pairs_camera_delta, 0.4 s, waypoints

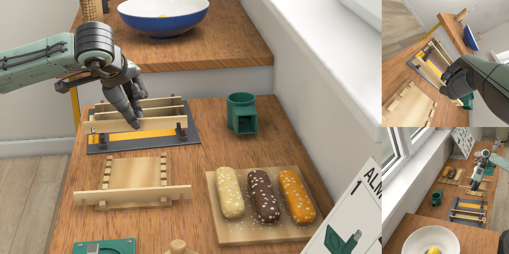R -126 -18 1281, 35 81 48, -9 -48 87, 3, tips 19 44 148, 31 67 150, 8 67 150, -14 51 68. Camera 1433, -4 -90 -44

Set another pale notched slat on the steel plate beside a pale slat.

position x=-2 y=-51 z=+118 rotation rx=+0.2 ry=-2.1 rz=-1.6 grip=-3 thumb thumb_x=+1 thumb_y=+11 thumb_z=-3 index index_x=-1 index_y=-6 index_z=-2 middle middle_x=+0 middle_y=-5 middle_z=-2 ring ring_x=+0 ring_y=+0 ring_z=+0
